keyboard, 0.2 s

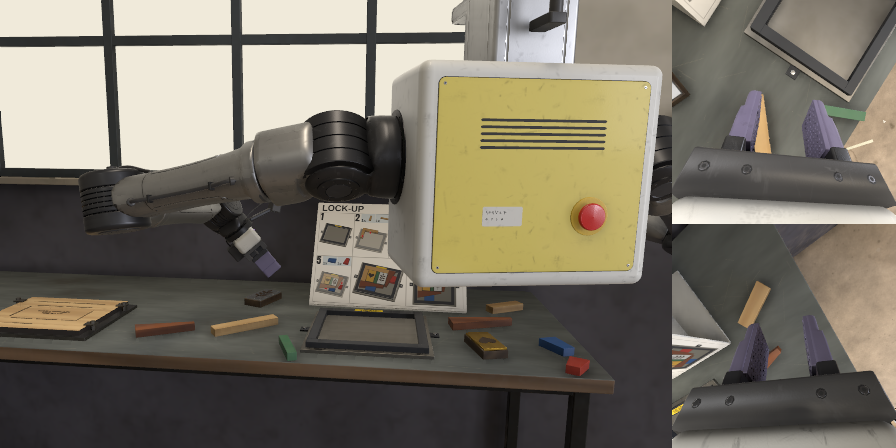R 506 252 1269, 21 90 37, 87 0 -49, 38. L -152 281 1169, 59 78 20, 30 2 -95, 45. Base. Camera 1288, 0 15 99, 100 -1 0

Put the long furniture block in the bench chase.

R> a10 f25 w18 i2 e8 l1 L> a32 f32 s2 i1 q5 l3
